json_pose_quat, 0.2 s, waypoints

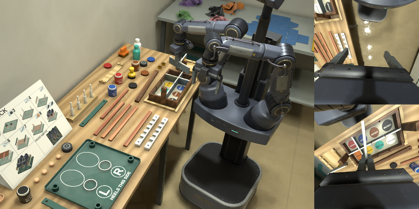R 93 -388 193, -2 0 -100, 98 -18 -2, 5. L 371 -71 321, 0 0 -100, 0 100 0, 110. Base. Camera 1496 425 1175, -65 -43 -63, -59 81 5
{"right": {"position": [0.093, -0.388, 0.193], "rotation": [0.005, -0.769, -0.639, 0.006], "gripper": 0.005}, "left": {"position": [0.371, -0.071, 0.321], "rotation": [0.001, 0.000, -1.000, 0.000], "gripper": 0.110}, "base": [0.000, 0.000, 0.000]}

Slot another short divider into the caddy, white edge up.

{"right": {"position": [0.118, -0.402, 0.143], "rotation": [0.000, -0.689, -0.725, 0.002], "gripper": 0.000}, "left": {"position": [0.371, -0.072, 0.321]}}
